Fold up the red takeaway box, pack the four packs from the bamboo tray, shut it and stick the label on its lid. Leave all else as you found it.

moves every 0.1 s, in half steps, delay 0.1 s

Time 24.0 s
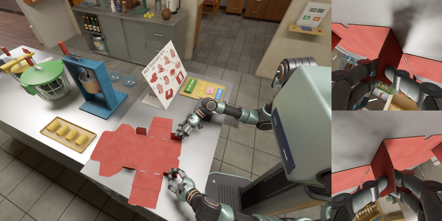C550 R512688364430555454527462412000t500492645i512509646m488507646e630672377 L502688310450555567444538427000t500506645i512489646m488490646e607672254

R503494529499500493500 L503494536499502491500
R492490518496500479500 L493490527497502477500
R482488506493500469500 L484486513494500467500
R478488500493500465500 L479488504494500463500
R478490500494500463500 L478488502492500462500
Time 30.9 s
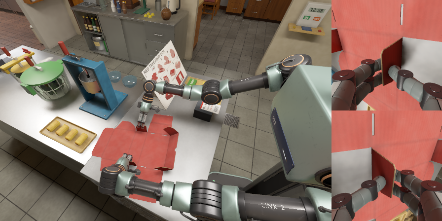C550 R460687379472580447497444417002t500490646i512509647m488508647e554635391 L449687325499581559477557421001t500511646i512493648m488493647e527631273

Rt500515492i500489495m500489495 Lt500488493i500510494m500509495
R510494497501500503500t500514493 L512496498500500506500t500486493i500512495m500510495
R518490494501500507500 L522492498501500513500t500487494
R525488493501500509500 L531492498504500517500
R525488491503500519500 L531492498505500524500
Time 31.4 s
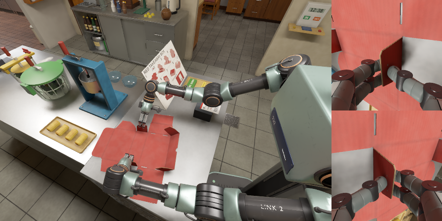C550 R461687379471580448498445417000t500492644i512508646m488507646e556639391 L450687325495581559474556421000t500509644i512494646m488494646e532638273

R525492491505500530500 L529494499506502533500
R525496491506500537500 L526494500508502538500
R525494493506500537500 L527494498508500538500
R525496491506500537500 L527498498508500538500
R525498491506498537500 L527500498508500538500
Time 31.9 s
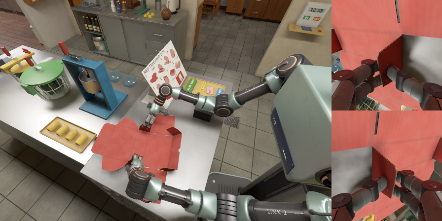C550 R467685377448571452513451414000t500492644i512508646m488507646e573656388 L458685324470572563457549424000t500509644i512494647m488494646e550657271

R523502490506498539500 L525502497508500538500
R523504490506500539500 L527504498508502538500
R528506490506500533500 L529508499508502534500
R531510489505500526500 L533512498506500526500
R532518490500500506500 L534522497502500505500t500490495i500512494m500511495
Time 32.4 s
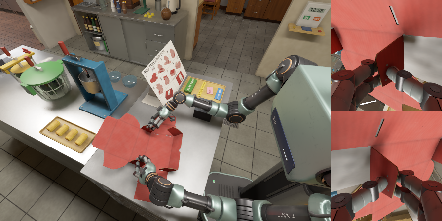C550 R473685375428554456527463411000t500492644i512508646m488508647e591667385 L464685324450554567443537427000t500508644i512493647m488493646e568667268

R532528491495498481500m500488494 L534532497497500481500
R524534495493498465500t500510496i500489495m500487494 L526538495493502465500
R517536496492500458500 L519540497492502458500t500494498i500515493m500513494
R511538494492500458500t500506498i500485493m500484492 L513540499492502456500
R509534493492498458500 L511536500493502458500
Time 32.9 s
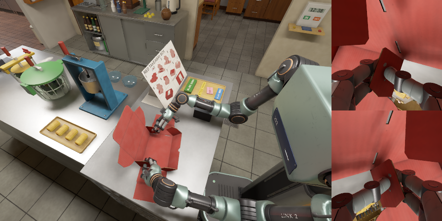C550 R480691374439564454519455413000t500496642i512510647m488509647e593667385 L471691322461565565451545426000t500505641i512492647m488492647e571668268

R509522495493498469500 L511522500493502469500
R508510497 Lt500495499i500516491
hold
hold
R506506496t500505499i500486493m500487494
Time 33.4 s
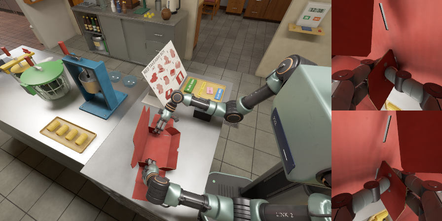C550 R481694374449571451512450414000t500495642i512510647m488509646e588665385 L472694322471572563458550424000t500506642i512492647m488493646e565666269

R504504495t500502499i500494497m500494497 Lt500497500i500513493m500511495
R503502497t500499500i500501500m500501500 Lt500499501i500512494m500510496
R503500497t500498500i500502500m500502500 Lt500500502i500511494m500509496
Rt500497500i500503500m500503500 Lm500508496
Rt500496501i500504500m500504500 Lt500500501
Rt500489501i500508499m500508500 Lm500507497
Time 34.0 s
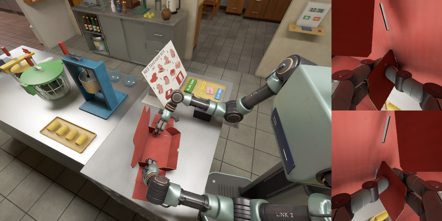C550 R482694373451572451512450414002t500493642i512512648m488511647e587665385 L472694322472572563458550424000t500507643i512492647m488493646e565666269

Rt500486502i500506499 Li500510495
Rt500488502 Lt500500501
Rt500495502
R500498500
R500500500
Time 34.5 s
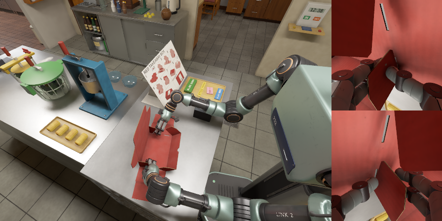C550 R482694373451572451512449414023t500479645i512519647m488518647e587665385 L472694323472572563458550424000t500507643i512492647m488493646e565666269

R500500500 Li500511495
hold
L503508499
hold
R510484502496506490500t500492500i500508500m500509500
R525458508485518474500t500483500i500517500m500517500
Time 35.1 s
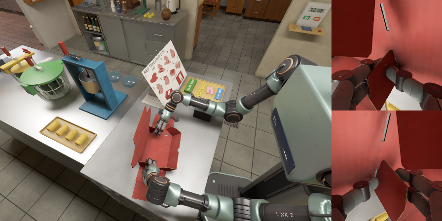C550 R482694373451572451511449415023t500480646i512519647m488519647e587665385 L472694323472572563458550424000t500508643i512492647m488493646e565666269

R536440513477526462500t500476500i500524500m500525500
R540442512473528456500t500473500i500527500m500528500
R540456512473528456500t500472500i500529500m500529500
R541474510474528459500t500472500i500527500m500529500
R539488510474528459500t500474498i500525498m500524498
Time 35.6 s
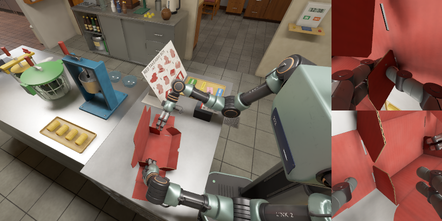C550 R492681376465576445471435429092t500445646i512554647m488554648e585663392 L472694323472572563458550424000t500508643i512492647m488493646e565666269

R537502509473528456500t500474493i500528492m500528492
R530510510473530456500t500475488i500529486m500528486
R522514509474530459500t500475483i500530483m500530483
R516516509474528459500t500481486
R511518509473528456500t500487489m500511492
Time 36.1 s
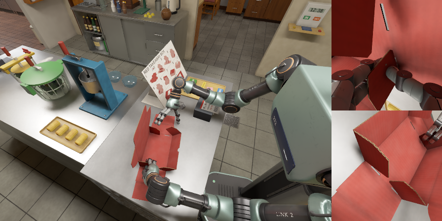C550 R500683379478572434431441459126t500406634i512595634m488596634e587662399 L472694323472572563458550424000t500508643i512492647m488493646e565666269

R509520510474528457500t500494494
R507522509476528460500
R503522508476528460500t500500499
R498522504477526462500
R492522499478526465500
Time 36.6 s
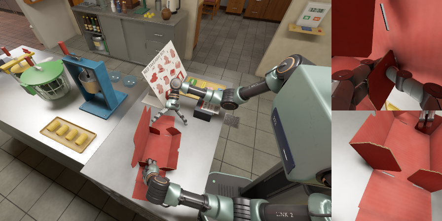C550 R501689381486562423406467491126t500398626i512602629m488602629e586659403 L472694323472572563458550424000t500508643i512492647m488493646e565666269

R485522494480524466500
R470524483481522468500
R450526469482520471500
R452522465486514477500
R475510481
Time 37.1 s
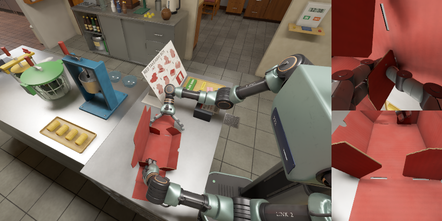C550 R493695376486551415401497514126t500399626i512602629m488602629e577655400 L472694323472572563458550424000t500508643i512492647m488493646e565666269

L503508499
R502498501502502501500
hold
hold
R505498476499502502500
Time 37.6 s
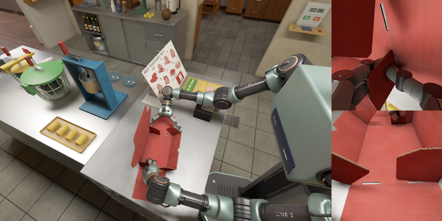C550 R491696375486550415401500516126t500399626i512602629m488602629e574653399 L472694323472572563458550424000t500508643i512492647m488493646e565666269

R507498457499504502500
R506498464
R503498488500502500500
hold
hold
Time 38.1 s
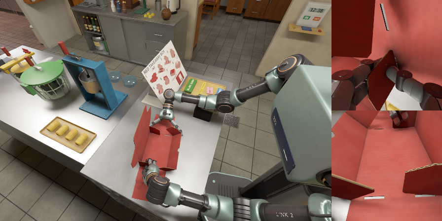C550 R492696369484550415402499518126t500399626i512602629m488602629e577657396 L472694323472572563458550425000t500508643i512493647m488493646e565666269

R498498499t500504504i500495503m500495503
R494498498t500512510i500487508m500487508
R493498497t500512510m500487508
R494498498i500502498m500487508
R494498498t500496496m500489507
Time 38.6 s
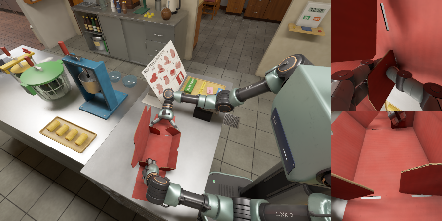C550 R491696369484550415402499519126t500408634i512593634m488591636e576656396 L472694323472572563458550424000t500508644i512493647m488493646e565666269

R493498497i500506496m500491506
R493498497t500506504i500493504m500498501
R494498498t500518511i500487508m500498501
R496496498t500525514i500483509m500495501
R494496500t500517509i500488507m500489504
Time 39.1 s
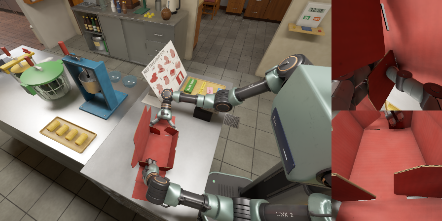C550 R489696369484550415402499518126t500413637i512590636m488584640e574655395 L472694323472572563458550424000t500508644i512493647m488493646e565666269

Rt500514506i500489505m500486506
R497498497t500509504i500491504m500487505
Rt500514506i500487506m500484507
Rt500514506i500490505
Rt500520508i500486507m500480508
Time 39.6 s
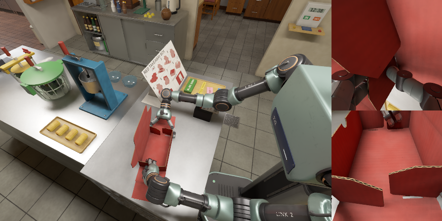C550 R488695370484550415402500519126t500424643i512578642m488576644e573654396 L472694323472572563458550424000t500508644i512493647m488493646e565666269

Rt500522507m500480507 Li500508496m500505497
Rt500522507 L503502499i500503499m500502499
Rt500522507 L503496499t500501500i500499500m500499500
L502490501t500502500i500498500m500498500
L502480501502500496500t500503500i500496500m500496500
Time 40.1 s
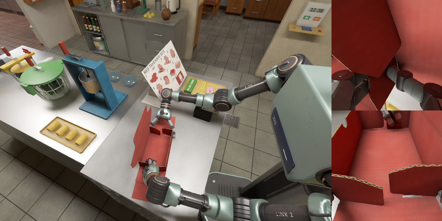C550 R488695370484550415402499519126t500423644i512578643m488575645e573654396 L473693322473573563458550424001t500510644i512492647m488492646e565666269

L507456494500500489500t500503500i500495500m500495500
L512434486497500481500t500512500i500486500m500487501
L514430467495500474500t500521500i500482499m500483500
Rm500479506 L511442446497500471500t500515500i500485499m500485500
L506462422498500469500t500507501
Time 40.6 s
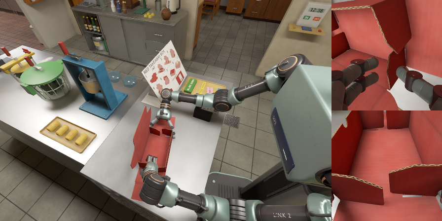C550 R488695369484550415402499518126t500423644i512578643m488575645e573654395 L475680318484577562466554423031t500526645i512478647m488479647e559663268

L502482406498502467500
L495506403500502468500
L491522407501500472500
L487542415499500476500
L488552428497500481500
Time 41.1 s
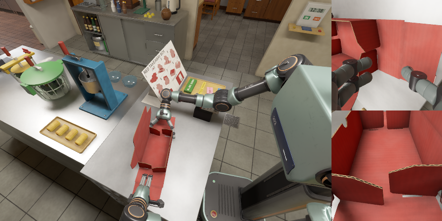C550 R488695369484550415402499518126t500423644i512578643m488575645e573654395 L475680294506579561482561423040t500529646i512472646m488472646e548656249

L492538456498500488500
hold
Ri500487505m500478506 L502498501
hold
hold
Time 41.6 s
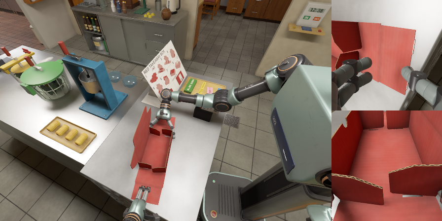C550 R488695369484550415402499518126t500423644i512578643m488575645e573654395 L473687286511579561486562423040t500529646i512472646m488472646e545653244

hold
L500500500
L499500502
hold
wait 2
L500516496
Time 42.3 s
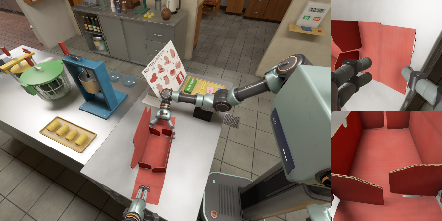C550 R488695369484550415402499518126t500423644i512578643m488575645e573654395 L473687287511579561486562423040t500529646i512472646m488472646e545653245

Ri500488505m500477507 L498532495500502500500
L500532496
L499520502
L504510510
L506502518
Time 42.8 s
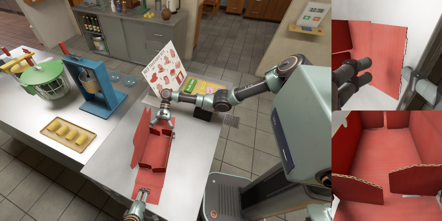C550 R488695369484550415402499518126t500423644i512578643m488575645e573654395 L472693286512579561485562423039t500528646i512472646m488472646e545653245

L506502518
L504500510t500502500
L503494508500500500500t500502500
L504484506
L503470508
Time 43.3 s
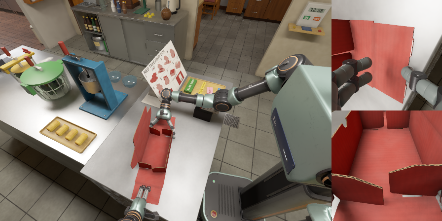C550 R488695369484550415402499519126t500423644i512578643m488575645e573654395 L473693289512579560485561422041t500530645i512472646m488472646e545654247

L504462510
L505456519
L506452526t500496500
L509454536
Ri500489505m500475507 L510460543t500494499
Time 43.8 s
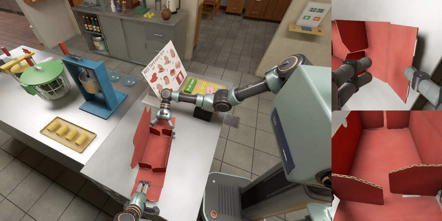C550 R488695369484550415402499519126t500423644i512578643m488575645e573654396 L473684292512579560485561422044t500533646i512472646m488472646e544653248

L509474536t500493499
L504490517
L495502465t500497500
L486506425
L490502435t500502500
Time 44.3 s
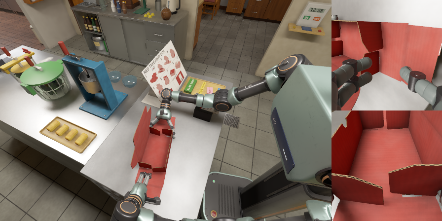C550 R488695369483550415402499519126t500423644i512579644m488575646e573654395 L474678295512579560485561422038t500526645i512472646m488472646e543653250

L496500472
hold
hold
hold
L503498499
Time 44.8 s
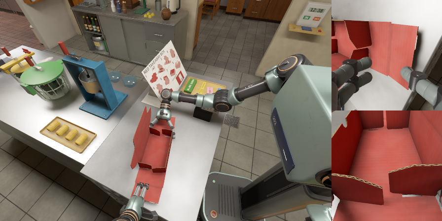C550 R488695369484550415402499518126t500423644i512579644m488575646e573654395 L472679287512579560485561423039t500528645i512472646m488472646e543651245

hold
L503498499
L503498499
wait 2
L500536489
Ri500489504 L499572480
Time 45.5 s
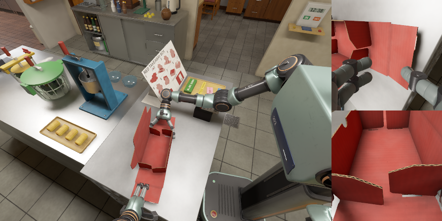C550 R488695369484550415402499518126t500423644i512579644m488575646e573654395 L472679287512579560485561422039t500528645i512472646m488472646e543651245

L502572486
L503548503
L508524529
L511506548
L512498559
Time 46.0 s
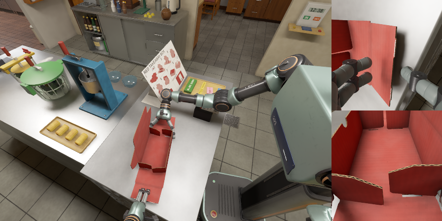C550 R488695369484550415402499518126t500423644i512578644m488575646e573654395 L473693287512579560485562423040t500528645i512472646m488472646e545653246

L512492555
Ri500491504m500474507 L512470539501500503500
L509444525504500506500
L508432523506500507500t500500501
L509434530506500507500t500500501
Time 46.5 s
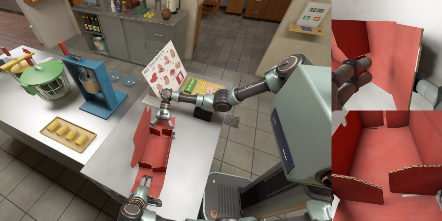C550 R488695369484550415402499518126t500423644i512579643m488575646e573654395 L475688299510579561484562423040t500529645i512472646m488472646e547656252

L512442539504500506500
L513448548504500506500
L515454554506502507500t500497499
L515460558505502509500
L516474561503500508500t500496499
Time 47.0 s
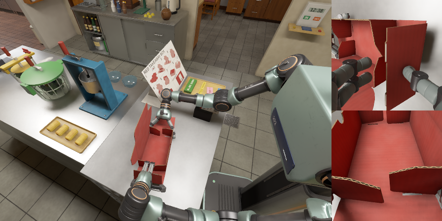C550 R488695369484549415402499518126t500423644i512580643m488576646e573654396 L477673310506576564480564426042t500531646i512472646m488472646e548657259

L518482566506500507500t500499500
L518490568506500507500
L514496555503500508500t500501500
L503488497502500505500
L490480435504500502500
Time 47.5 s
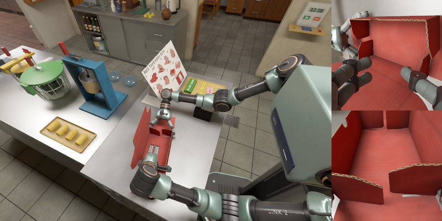C550 R488695369484550415402499518126t500423644i512579644m488575646e573654395 L481669326500574567475565428040t500529645i512472646m488472646e552658272

L480482397505502498500
L478494389
L481508395503500497500
L481516399504500495500
Ri500492504m500473507 L481520399504500495500
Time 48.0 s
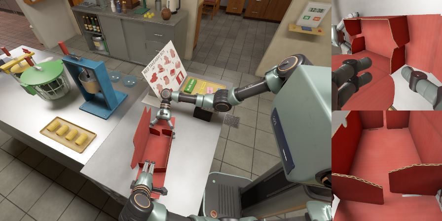C550 R488695369484550415402499518126t500423644i512579644m488575646e573654395 L477667304501572569475567430040t500529645i512472646m488472646e548656250

L482518406503500497500
L490512440501500498500
L498504480
hold
L503498503
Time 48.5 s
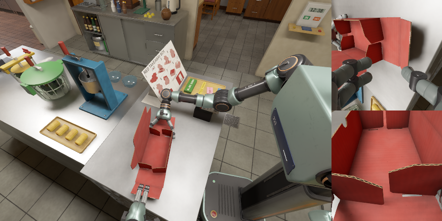C550 R488695369484550415402499518126t500423644i512580643m488575646e573654395 L473671285504570571477570432040t500529645i512472646m488472646e547652236

hold
hold
L499540493t500492500i500508500m500508500
L495578487t500488500i500511500m500512500
L498582499i500511500
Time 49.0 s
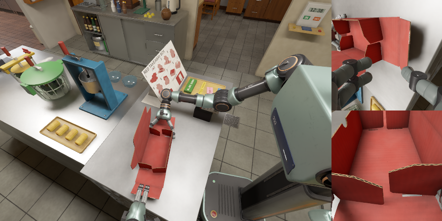C550 R488695369484550415402499518126t500423644i512580643m488575646e573654395 L473674284504571571477569432038t500528645i512473646m488473646e547653236

L503564514t500497499i500502499m500502499
L508544529t500498500i500502500m500502500
L509532532t500498500i500501500m500501500
L507516525t500494499i500504500m500505500
L503504508500500500500t500499500i500502500m500502500
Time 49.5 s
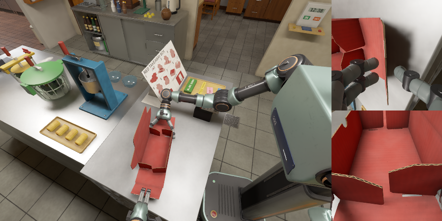C550 R488695369484550415402499518126t500423644i512580643m488575646e573654395 L473689288504571571477570432020t500519645i512481646m488482646e550656241

L502498501t500498500
Ri500492503m500472507 Lt500502501i500500501
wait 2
Li500501500
L501498503
hold
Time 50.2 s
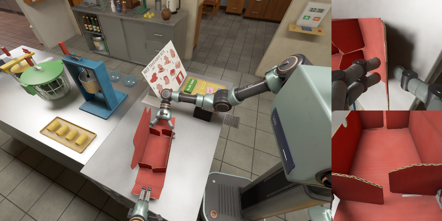C550 R488695369484550415402499518126t500423644i512579643m488575646e573654395 L473691289504571571477570432016t500517646i512484647m488484646e550657242

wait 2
Lt500495500i500506500m500504501
hold
Lt500495500i500506500m500505500
Lt500495500i500506500m500506500
Lt500495500i500506500m500506500
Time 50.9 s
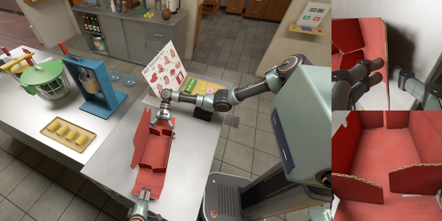C550 R488695369484550415402499518126t500423644i512579643m488575646e573654395 L473691290504571571477570432007t500513646i512489647m488488647e550657242

Rm500471507 Lt500495500i500506500m500506500
Lt500499499i500502499m500501499
Lt500494497i500506497m500504498
Lt500489494i500510495m500507496
Lt500485492i500513493m500510495
L502498501t500486493i500512494
